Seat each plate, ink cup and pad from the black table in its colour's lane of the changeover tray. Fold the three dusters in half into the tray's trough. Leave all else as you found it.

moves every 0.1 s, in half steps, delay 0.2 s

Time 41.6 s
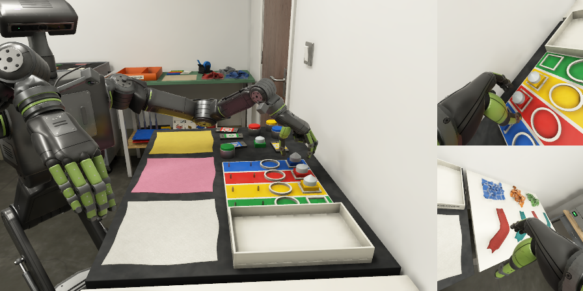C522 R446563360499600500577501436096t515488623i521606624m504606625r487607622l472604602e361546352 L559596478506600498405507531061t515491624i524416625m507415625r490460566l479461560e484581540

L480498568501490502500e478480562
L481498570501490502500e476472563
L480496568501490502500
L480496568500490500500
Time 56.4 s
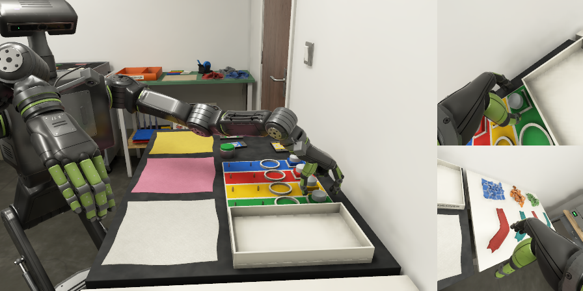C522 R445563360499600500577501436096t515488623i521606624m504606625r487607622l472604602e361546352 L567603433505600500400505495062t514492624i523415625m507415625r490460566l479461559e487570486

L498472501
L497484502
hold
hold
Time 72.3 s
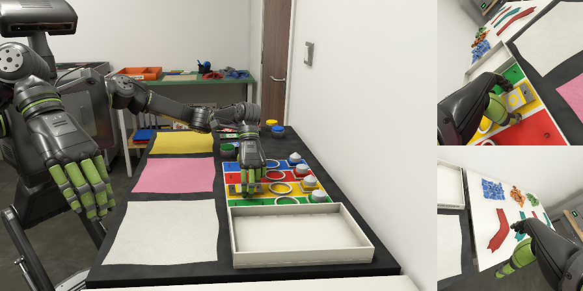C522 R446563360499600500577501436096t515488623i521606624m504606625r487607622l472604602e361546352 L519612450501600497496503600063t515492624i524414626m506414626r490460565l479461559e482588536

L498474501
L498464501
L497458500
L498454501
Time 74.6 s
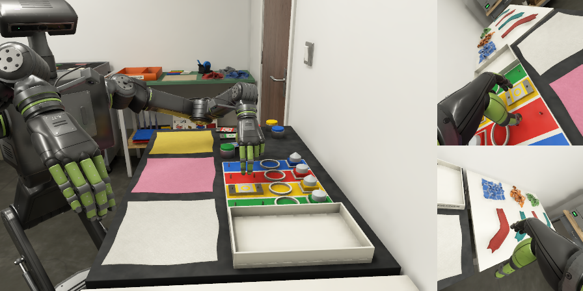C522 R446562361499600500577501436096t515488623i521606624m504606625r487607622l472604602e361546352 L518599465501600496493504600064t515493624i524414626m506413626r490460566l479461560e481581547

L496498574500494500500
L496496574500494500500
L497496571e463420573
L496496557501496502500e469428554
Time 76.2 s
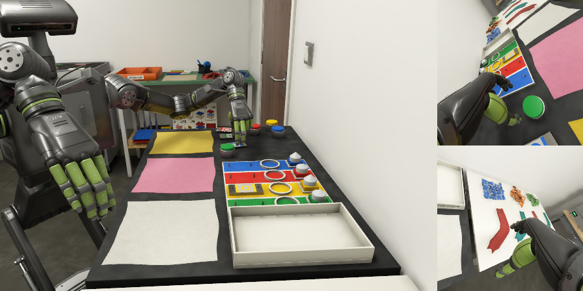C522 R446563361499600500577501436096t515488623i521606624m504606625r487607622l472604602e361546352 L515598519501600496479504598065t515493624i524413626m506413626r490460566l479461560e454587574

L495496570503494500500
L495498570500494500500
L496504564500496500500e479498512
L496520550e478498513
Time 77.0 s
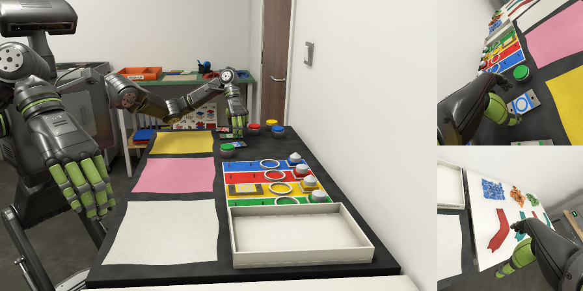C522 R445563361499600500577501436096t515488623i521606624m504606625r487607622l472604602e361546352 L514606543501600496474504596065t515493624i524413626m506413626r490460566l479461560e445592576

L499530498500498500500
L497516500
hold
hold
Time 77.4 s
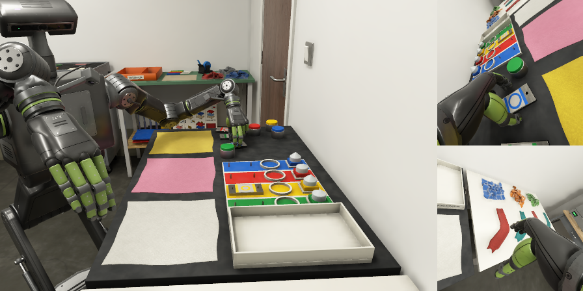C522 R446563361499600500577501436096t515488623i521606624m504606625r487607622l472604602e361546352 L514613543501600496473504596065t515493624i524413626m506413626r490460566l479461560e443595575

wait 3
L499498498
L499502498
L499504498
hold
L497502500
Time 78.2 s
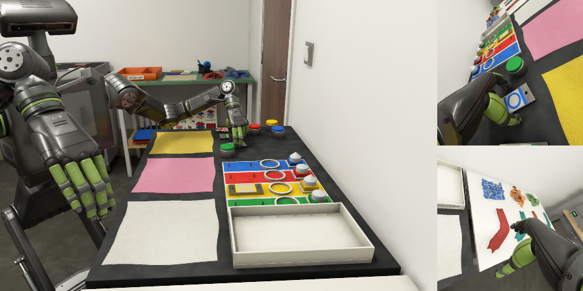C522 R446563361499600500577501436096t515488623i521606624m504606625r487607622l472604602e361546352 L514614542501600496473504596065t515493624i524413626m506413626r490460566l479461560e443595575

L497504500
L497504500
L497504500
L497498500
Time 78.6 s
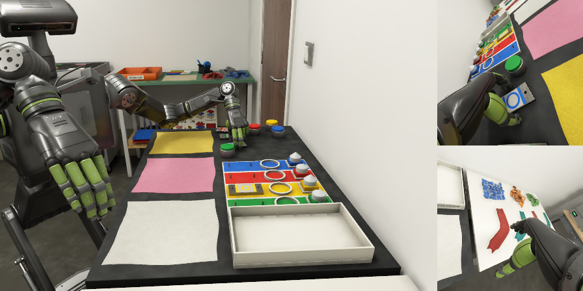C522 R446563361499600500577501436096t515488623i521606624m504606625r487607622l472604602e361546352 L514615542501600496473504596065t515493624i524413626m506413626r490460566l479461560e443596575

hold
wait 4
Lt500496500i500503500m500504500
Lt500495500i500504500m500505500
Lm500505500
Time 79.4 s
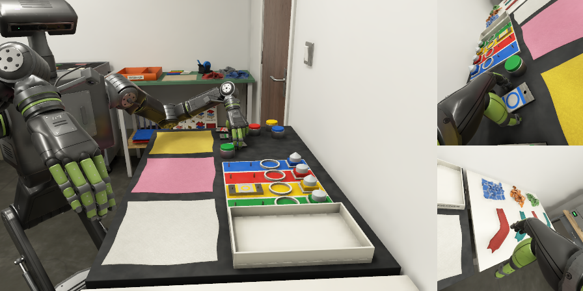C522 R446562361499600500577501436096t515488623i521606624m504606625r487607622l472604602e361546352 L514615542501600496473504596064t515493624i524414626m506414626r490460566l479461560e443596575

Lt500495500i500504500m500505500
L499498498t500495500i500505500m500506500
Lm500506500
Lt500495500i500505500m500506500
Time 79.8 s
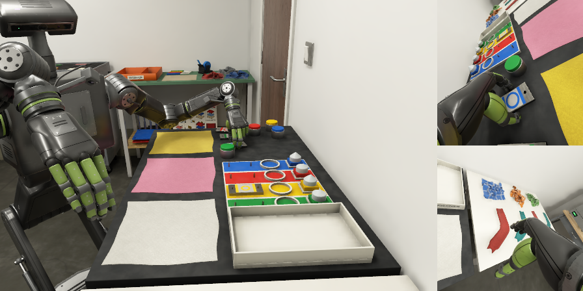C522 R446562361499600500577501436096t515488623i521606624m504606625r487607622l472604602e361546352 L514615542501600497473504596054t515489624i524419626m506421626r490460566l479461560e443596575

Lt500496500i500505500m500501499
Lt500496500i500506500m500500499
Lt500498500i500501500m500503499
Lt500491499i500504499m500507499r500500498l500500499
Lt501483497i499508498m500511497r500500497l500500497
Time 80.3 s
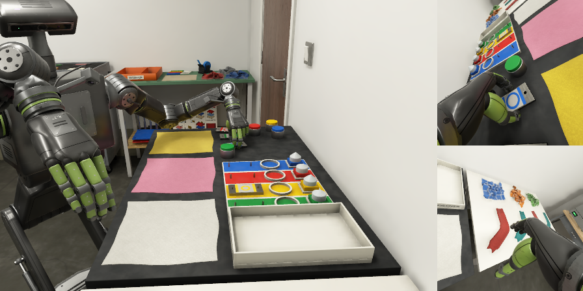C522 R446563360499600500577501436096t515488623i521606624m504606625r487607622l472604602e361546352 L514615542501600496473504596048t515486624i524423626m506423625r490460566l479461560e443596575

Lt501479496i499511498m500512497
Lr500500497
Li499511498m499512497r500500497l501499498
Ll501499498
Lr500500497l501499498
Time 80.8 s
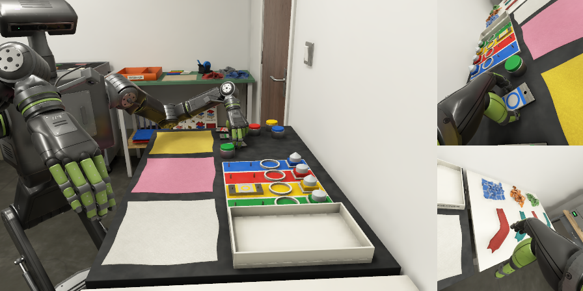C522 R446562361499600500577501436096t515488623i521606624m504606625r487607622l472604602e361546352 L514615542501600497473504596045t515484624i524424625m507424625r490460562l479461556e443596575

L497496500t501480496r500500497l500500498
L497486500
L499470498r500499497l500500498
L499452498
L499440498
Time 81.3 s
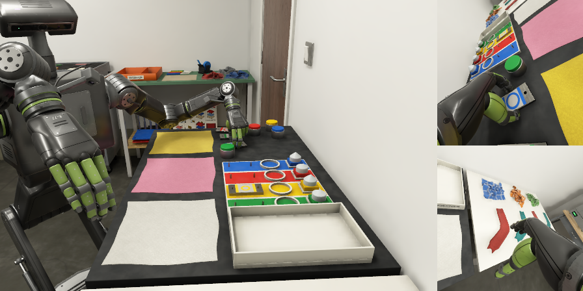C522 R446563361499600500577501436096t515488623i521606624m504606625r487607622l472604602e361546352 L514614542501600497473503596045t515484624i524425625m506425625r490460559l479460553e443595575

L497442490r499499499l500499499
L499450481500502500500
L498466467500506500500
L499480454500508500500r500499499l500499499
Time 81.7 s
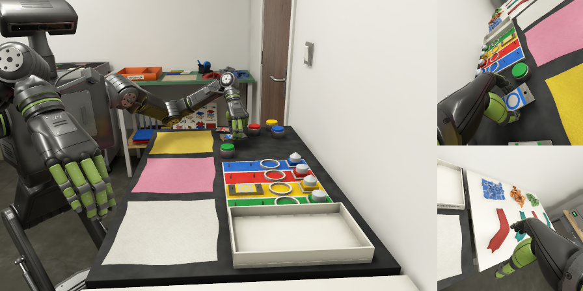C522 R446562361499600500577501436096t515488623i521606624m504606625r487607622l472604602e361546352 L514603541501600496473504596045t515485624i524425625m506425625r490459557l479459552e447591576

L501490443500508500500
L500494438500508500500
L500494438499508498500
L500494438499508498500
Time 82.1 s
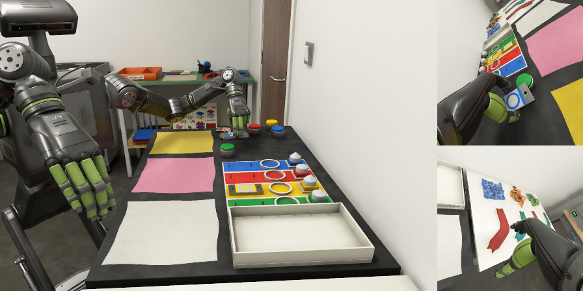C522 R446563361499600500577501436096t515488623i521606624m504606625r487607622l472604602e361546352 L515600531500600497479503598045t515485624i524425625m506425625r490458556l478458551e452588575

L499496440499508498500
L498496438499508498500e520476498
L499494437499508498500
L500494438500508500500
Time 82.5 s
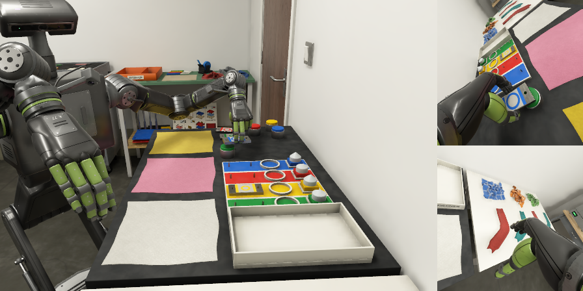C522 R446563360499600500577501436096t515488623i521606624m504606625r487607622l472604602e361546352 L516600517501600497485503599045t515485624i524425625m506425625r490458556l478458551e456584574

L499494440499508498500
L499494437497508500500
L500496438497508500500t501479496m500510497r500499500
L501496440499508498500
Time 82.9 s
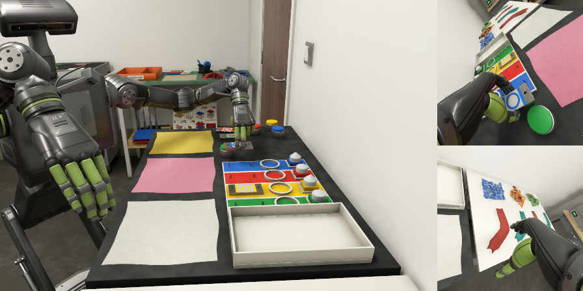C522 R446563360499600500577501436096t515488623i521606624m504606625r487607622l472604602e361546352 L517600503501600497492503600045t515485624i524425625m506425625r490458556l478458551e463576572

L499506454499506498500e524444493
L499518474e512464496
L497524490497502500500e503488500
L498522497e498504501
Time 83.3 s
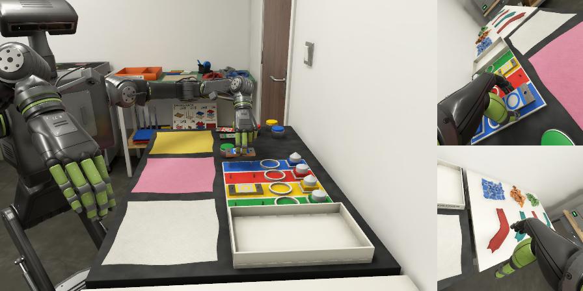C522 R446563360499600500577501436096t515488623i521606624m504606625r487607622l472604602e361546352 L517602492500600497497503600045t515485624i524425625m506425625r490457556l478458551e468564571

L497512500e500510497
hold
hold
hold
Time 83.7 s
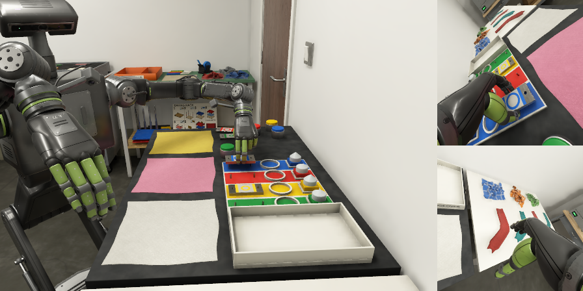C522 R446562361499600500577501436096t515488623i521606624m504606625r487607622l472604602e361546352 L518607491500600496497504600045t515485624i524425625m506425625r490457556l478458551e468565571

hold
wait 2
L497498500500498500500
L497502500500496500500
L497502500
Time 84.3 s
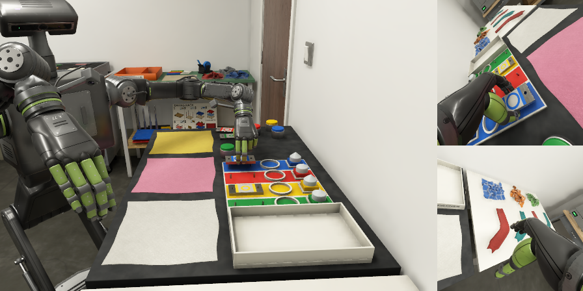C522 R446563360499600500577501436096t515488623i521606624m504606625r487607622l472604602e361546352 L518607491500600496497504600045t515485624i524425625m506425625r490457556l478458551e468565571

L497502500
L497502500
L497502500
L496502501
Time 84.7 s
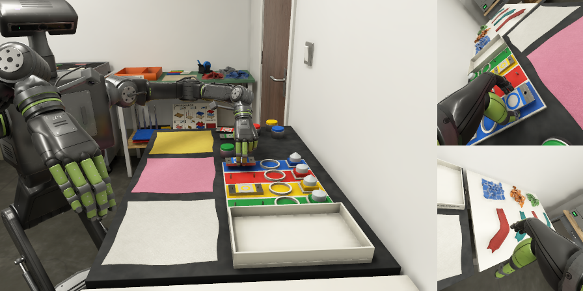C522 R446563360499600500577501436096t515488623i521606624m504606625r487607622l472604602e361546352 L518609491500600496496504600045t515485624i524425625m506425625r490457556l478458551e468566571

L497502500
L497502500
L497502500
L496502501
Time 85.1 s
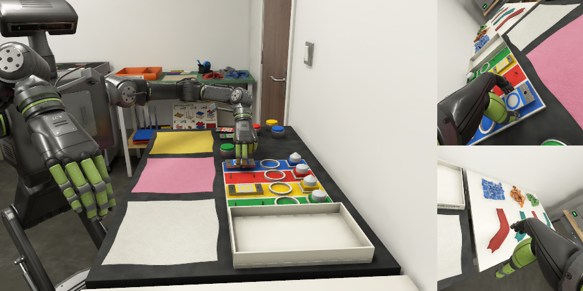C522 R446563360499600500577501436096t515488623i521606624m504606625r487607622l472604602e361546352 L518610491500600496496504600045t515485624i524425625m506425625r490457556l478458551e468567571

L496502501
L497502500
L497500500
hold
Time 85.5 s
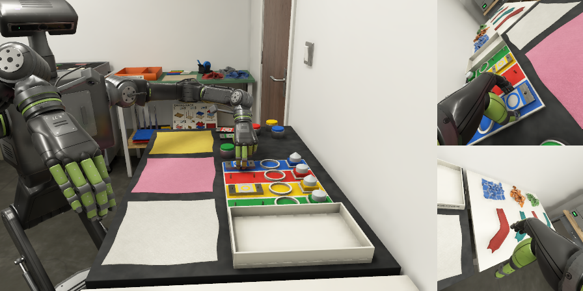C522 R446563360499600500577501436096t515488623i521606624m504606625r487607622l472604602e361546352 L517612491500600496496504600045t515485624i524425625m506425625r490457556l478458551e467568571

hold
L498502501t501487498i499506499m500506499
Lt500498500i500501500m500501500
Lt500502500i500498500m500498500
Lt500504500i500496500m500496500
Lt500508500i500492500m500491500r500501501l500501501
Lt500509500i500492500m500491500r500500503l500500503
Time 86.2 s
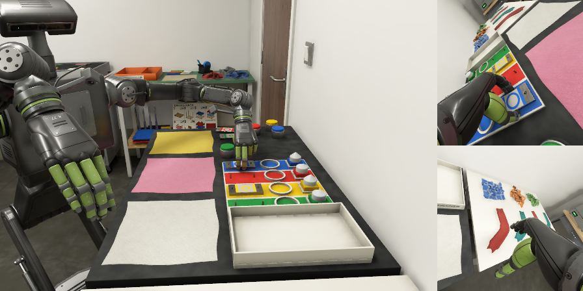C522 R445563360499600500577501436096t515488623i521606624m504606625r487607622l472604602e361546352 L517612491501600496496504600047t515486624i524424625m506423626r490457556l478458551e467568571

Lt500509500m500494500r500501504l500501503
Li500498500r500502507l501502506
Lr500501504l501502504
Lt500499500r500499503l500500503
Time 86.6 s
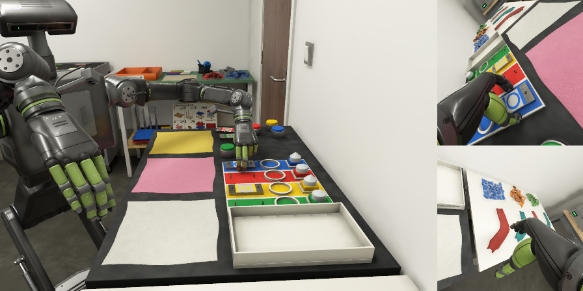C522 R446563360499600500577501436096t515488623i521606624m504606625r487607622l472604602e361546352 L518612491500600496496504600065t515494624i524415625m506414625r490458559l478459554e467568571

Lr500500502l500500502
Lt500498500r500501503
Ll501501502
Lt500497501m500501500
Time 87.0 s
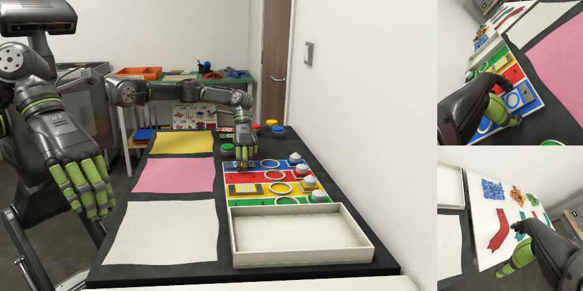C522 R446563361499600500577501436096t515488623i521606624m504606625r487607622l472604602e361546352 L518612491500600496496504600065t515494624i524415625m506414625r490459564l478460558e467568571

L497494500
L497486500
L497474500t500497500
L497462500t500499500
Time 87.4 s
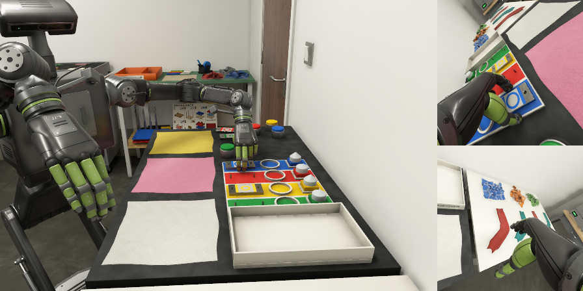C522 R446563360499600500577501436096t515488623i521606624m504606625r487607622l472604602e361546352 L518611491500600496496504600062t515492625i524415625m506415626r490460566l479461559e467568571

L497456500
L497454500t500501500
L497458500
L497468500
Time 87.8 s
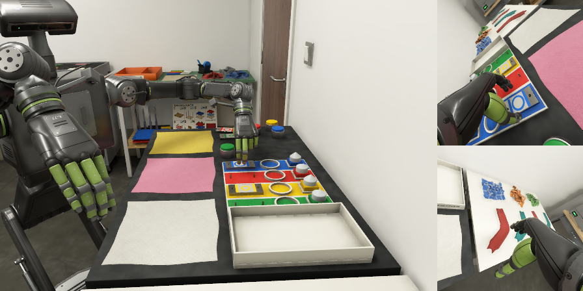C522 R446563360499600500577501436096t515488623i521606624m504606625r487607622l472604602e361546352 L517603491500600496496504600061t515491625i524415625m506415626r490460566l479461559e468564571

L498480501
hold
L497496500
hold
